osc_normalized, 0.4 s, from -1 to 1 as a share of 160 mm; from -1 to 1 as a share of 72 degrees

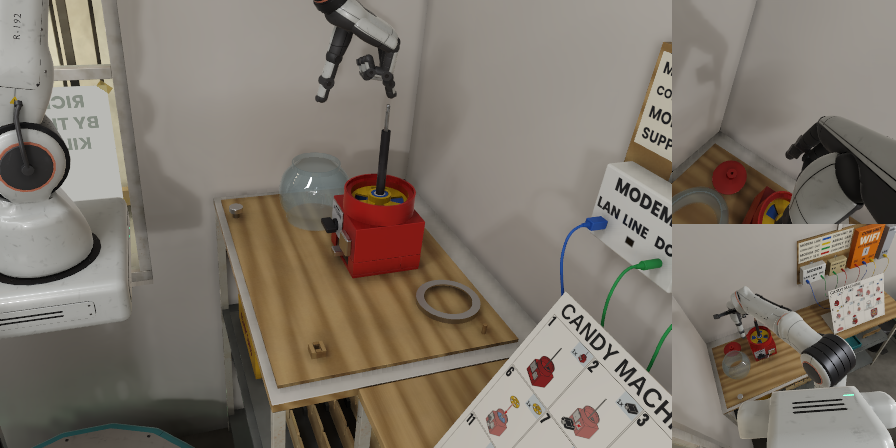R 646 181 340, -1 10 -99, 100 4 0, 88, tips 21 -10 177, 21 138 179, 9 61 105, -14 57 94, -31 56 84. Base. Camera 248 -882 701, 28 81 -51, 95 -30 5

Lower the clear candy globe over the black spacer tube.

[-0.186, 0.247, -0.502, -0.050, -0.004, -0.017, -0.30, 0.000, 0.000, 0.000, 0.000, 0.000, 0.000, 0.000, 0.000, 0.000, 0.000, 0.000, 0.000, 0.000, 0.000, 0.000, 0.000, 0.000, 0.000]
